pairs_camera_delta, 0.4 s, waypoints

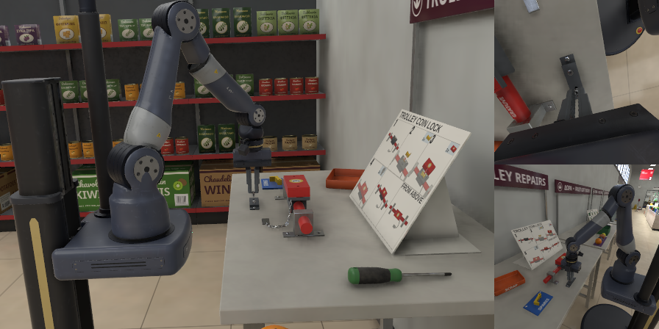R 18 73 1377, 4 97 23, -100 4 0, 9. Base. Camera 432, -4 -97 -23

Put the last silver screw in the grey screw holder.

position x=+1 y=+3 z=+1 rotation rx=+0.0 ry=-0.1 rz=-0.1 grip=-9 | base forward=+0 left=+0 turn_left=+0.0
